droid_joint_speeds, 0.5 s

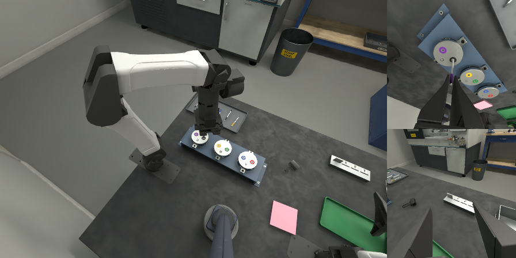R joints -65 3 143 61 18 54, 283 -368 128, 80 53 -27, 58 -80 14, 75. L joints 37 -14 116 82 76 -107, 220 179 116, -22 -15 -96, 60 -80 -1, 10. Camera -99 36 633, 48 28 -83, 51 -86 0

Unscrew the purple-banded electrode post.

[0.00, 0.00, 0.00, 0.00, 0.00, 0.00, 0.00, 0.00, 0.00, 0.00, 0.04, 0.01, -0.18, 1.00]
